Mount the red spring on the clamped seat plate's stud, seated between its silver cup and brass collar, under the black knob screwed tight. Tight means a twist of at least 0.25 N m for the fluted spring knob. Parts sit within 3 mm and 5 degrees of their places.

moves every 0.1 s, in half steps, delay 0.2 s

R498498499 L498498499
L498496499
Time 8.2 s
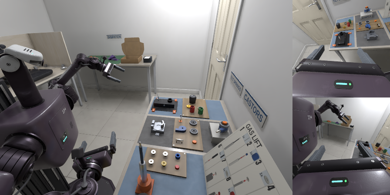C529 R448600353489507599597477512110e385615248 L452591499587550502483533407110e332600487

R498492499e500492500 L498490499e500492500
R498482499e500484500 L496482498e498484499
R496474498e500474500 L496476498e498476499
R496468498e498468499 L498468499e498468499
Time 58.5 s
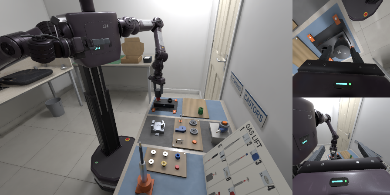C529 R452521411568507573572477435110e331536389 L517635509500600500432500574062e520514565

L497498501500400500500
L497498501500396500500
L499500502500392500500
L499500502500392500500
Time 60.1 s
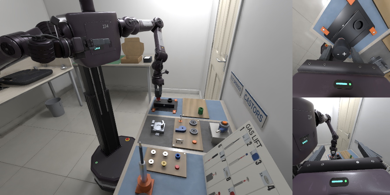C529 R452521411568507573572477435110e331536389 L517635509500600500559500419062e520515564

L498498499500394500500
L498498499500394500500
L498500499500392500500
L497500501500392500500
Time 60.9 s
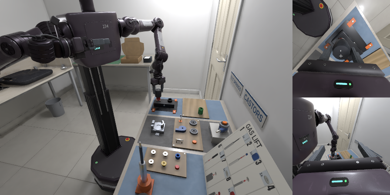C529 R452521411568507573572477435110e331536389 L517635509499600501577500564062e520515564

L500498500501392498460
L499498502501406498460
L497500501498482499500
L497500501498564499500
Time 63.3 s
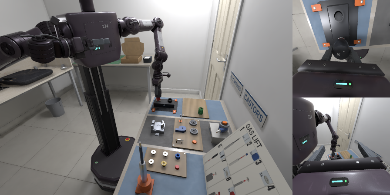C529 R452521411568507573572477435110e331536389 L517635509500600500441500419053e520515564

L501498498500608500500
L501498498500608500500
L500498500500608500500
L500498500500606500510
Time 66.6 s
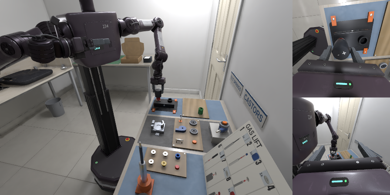C529 R452521411568507573572477435110e331536389 L517635509500600500597500478063e520514564

L499498502500392500500
L499498502500392500500
L497500501500394500500
L497500501500394500500
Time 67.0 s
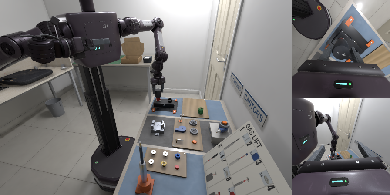C529 R452521411568507573572477435110e331536389 L517635509500600500583500556063e520515564

L499498502500392500460
L499498502500392500460
L497500501500408500460
L498500499498482499460
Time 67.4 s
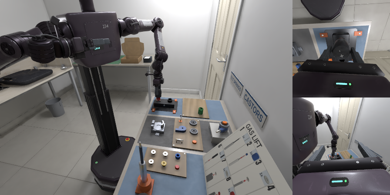C529 R452521411568507573572477435110e331536389 L517635509500600501517500599056e520515564

L497500501500562500490
L497500501500600500490
L497500501500608500490
L499500502500608500500
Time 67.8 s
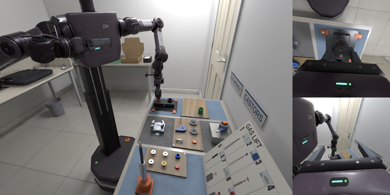C529 R452521411568507573572477435110e331536389 L517635509500600500550500587053e520515564

L499500502500608500500
L499500502500608500500
L499500502500608500500
L499500502500608500500
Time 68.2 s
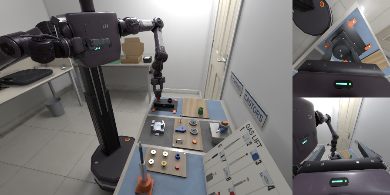C529 R451521411568507573572477435110e331536389 L517635509500600500594500533053e520515564

L499500502500606500500
L499500502500606500500
L499500502500608500500
L501500503500608500500
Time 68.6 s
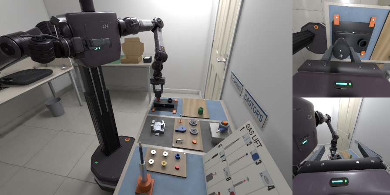C529 R451521411568507573572477435110e331536389 L517635509500600500584500446053e520515564

L501500503500608500500
L501500503500608500500
L501500503500608500500
L502500501500606500500
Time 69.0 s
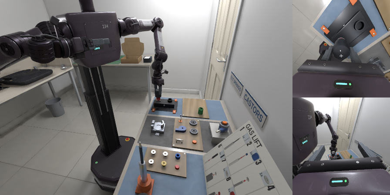C529 R451521411568507573572477435110e331536389 L517635509500600500528500404053e520514564

L502500501500606500500
L502500501500608500500
L500500500500608500500
L500500500501606498500
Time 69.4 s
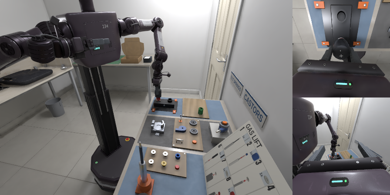C529 R451521411568507573572477435110e331536389 L517635509500600499449500414053e520514564

L500500500501606498500
L500500500501608498500
L500500500501608498500
L500500500501608498500
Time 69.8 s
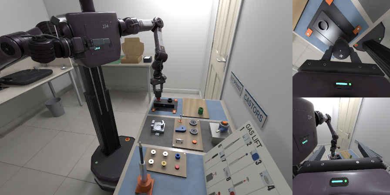C529 R452521411568507573572477435110e331536389 L517635509500600500403500477053e520514564

L500500500500608500510
L500500500500606500500
L500500500500600500500
L498500499498562499500
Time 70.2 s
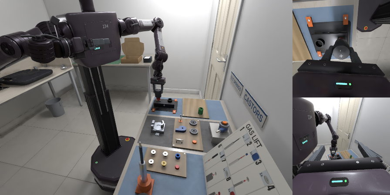C529 R451521411568507573572477435110e331536389 L517636509499600500416500555053e520515564

L497500501500522500500
hold
hold
hold
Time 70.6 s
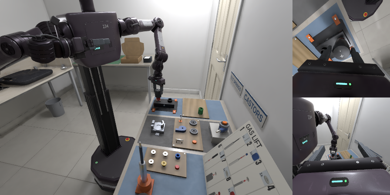C529 R452521411568507573572477435110e331536389 L517636509500600500435500576063e520515564

hold
L499500502500454500500
L500500500500410500500
L498498499500394500500
L497498501500394500500
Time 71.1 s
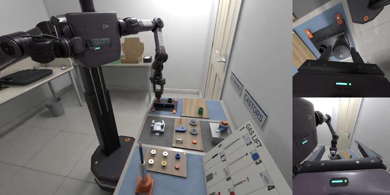C529 R452521411568507573572477435110e331536389 L518636509499600500409500541063e520515564

L497498501501394498500
L499500502501392498500
L499500502498392499500
L499498502498392499500
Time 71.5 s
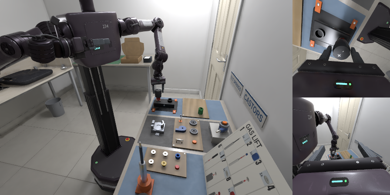C529 R452521411568507573572477435110e331536389 L517636509500600500404500472063e520515564

L497498501500392500500
L497500501500394500500
L497500501500394500500
L499498502500392500500
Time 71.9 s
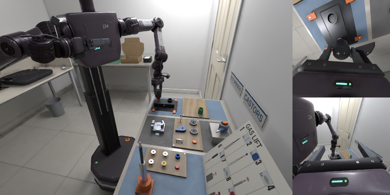C529 R452521411568507573572477435110e331536389 L517636509500600500463500407063e520515564

L500498500500392500500
L497500501500394500500
L497500501500394500500
L499498502500392500500
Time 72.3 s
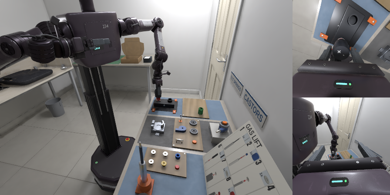C529 R452521411568507573572477435110e331536389 L517636509500600500542500409063e520515564

L499498502500392500500
L497500501500394500500
L497500501500394500500
L500498500500392500500
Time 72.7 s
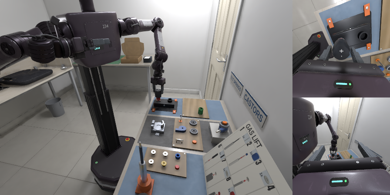C529 R452521411568507573572477435110e331536389 L517636509500600500591500459063e520515564

L500498500500392500500
L497500501500392500500
L497500501500394500500
L497498501500394500500
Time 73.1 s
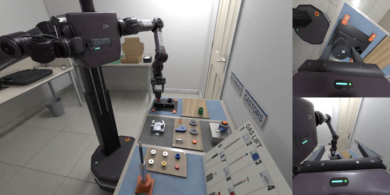C529 R452521411568507573572477435110e331536389 L517636509500600500592500538063e520515564

L497498501500392500500
L499500502500392500460
L499500502500392500460
L498498499500408500460
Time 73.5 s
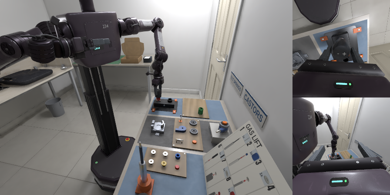C529 R452521411568507573572477435110e331536389 L517636509500600500536500593063e520515564

L498498499500484500460
L497498501500564500490
L497498501500600500490
L499498502500606500490
